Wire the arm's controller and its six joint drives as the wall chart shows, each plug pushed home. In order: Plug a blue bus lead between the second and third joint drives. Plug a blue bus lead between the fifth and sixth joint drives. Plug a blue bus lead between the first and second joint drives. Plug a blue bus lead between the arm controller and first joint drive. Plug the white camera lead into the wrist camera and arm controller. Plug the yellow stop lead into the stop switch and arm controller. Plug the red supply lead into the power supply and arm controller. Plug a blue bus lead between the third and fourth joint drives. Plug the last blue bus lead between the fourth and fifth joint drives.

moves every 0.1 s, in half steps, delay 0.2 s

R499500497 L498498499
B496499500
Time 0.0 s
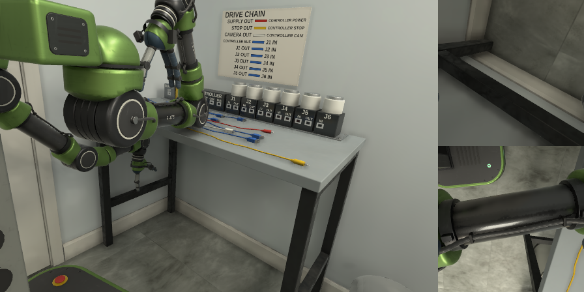C519 R462519425500600500542500591126t500425646i512574647m488574647e479544467 L412664572520588543464548420126t500575645i512426647m488426647e372601483

B486497500
B472493500
L500492496 B458490500
B448487500
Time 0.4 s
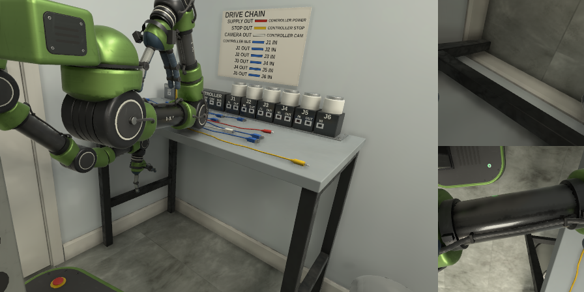C519 R461520420500600499542501591126t500425646i512574647m488574647e478544461 L411665567520588543464547420126t500575645i512426647m488426647e370601478

R500498496 B442486500
B440485501
B442486501
B448488500
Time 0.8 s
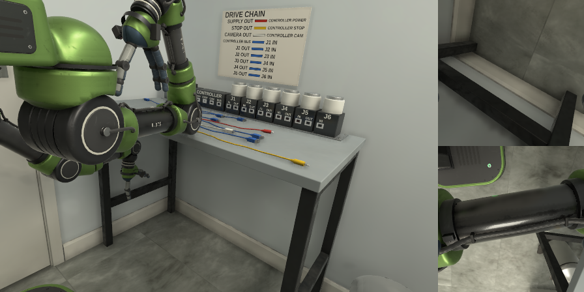C519 R457519395500600500542500591126t500425646i512574647m488574647e474544437 L406664543520588543464548420126t500575645i512426647m488426647e366601454

B457490500
B469492500
B483496500
hold
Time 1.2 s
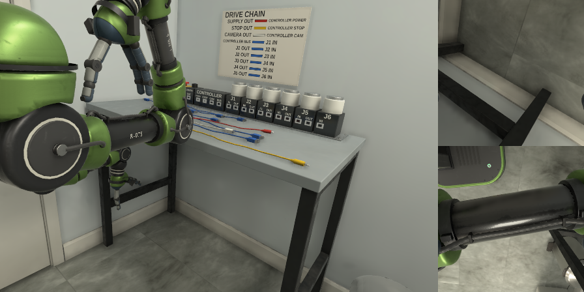C519 R453519376500600500541500591126t500425646i512574647m488574647e470545418 L402664523520588544464548420126t500575645i512426647m488426647e363601435

hold
hold
hold
hold
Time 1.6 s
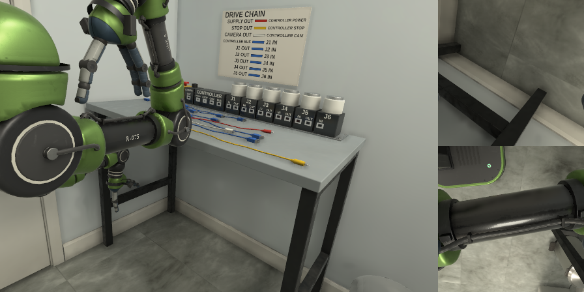C519 R453520376500600500542500591126t500425646i512574647m488574647e470544417 L402665523520588543464547420126t500575645i512426647m488426647e362601434

hold
hold
R506514506485498499500 L491508486
R512530511469494499500 L479518471501502503500
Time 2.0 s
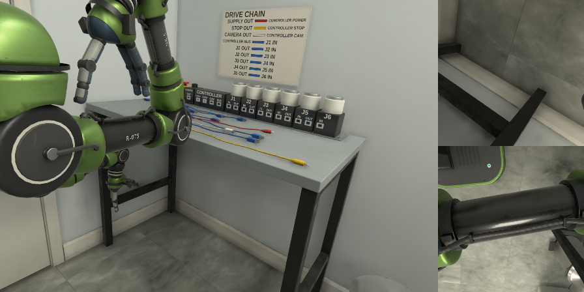C519 R453519375500600500542500591126t500425646i512574647m488574647e470544417 L402664522520588543464548420126t500575645i512426647m488426647e362601434

R523552521445488497500 L466534450500504504500
R528570529430484494500 L456542438499506506500
R529584531422478492500 L449546425498506508500
R526592532422474490500 L448544420498506508500
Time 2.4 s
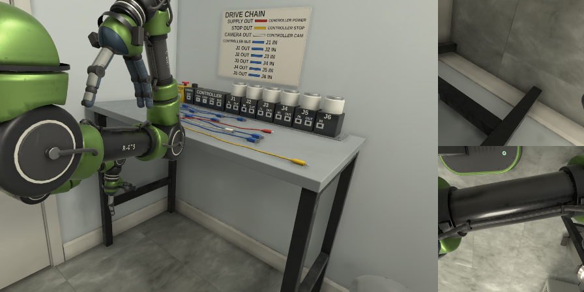C519 R456527377502596474537524590126t500425646i512574647m488574647e463562415 L398669516519588543461547421126t500575645i512426647m488426647e359607427

R525598529422470490500 L445538416498506508500
R522604527423468488500 L444534413498506508500
R519612524423464486500 L444530411499506506500
R517620518425462487500 L443526408498506508500
